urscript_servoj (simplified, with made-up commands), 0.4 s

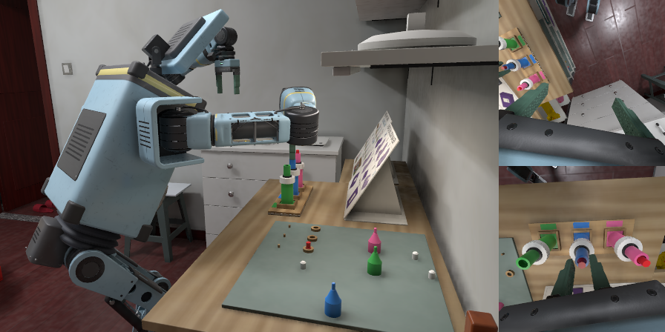R joints 119 35 -79 92 89 -101 100, 553 -181 174, 0 0 -100, 69 73 0, 26. L joints 146 24 -76 84 113 -115 68, 484 120 403, 0 0 -100, 0 100 0, 110. Torso joints 355. Base. Camera -384 -1179 476, 58 78 -24, 80 -60 -3
right: servoj([2.0854, 0.6070, -1.3743, 1.6041, 1.5580, -1.7576, 1.7493])
right: rq_move(195)
left: servoj([2.5519, 0.4214, -1.3291, 1.4616, 1.9673, -2.0121, 1.1838])
left: rq_move(0)
set_torso([0.355])
set_base([0.000, 0.000, 0.0000])

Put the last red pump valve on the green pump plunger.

right: servoj([2.0972, 0.7083, -1.3402, 1.7044, 1.5922, -1.7953, 1.7282])
left: servoj([2.5524, 0.4193, -1.3294, 1.4608, 1.9674, -2.0122, 1.1849])
set_base([0.000, 0.000, -0.0005])
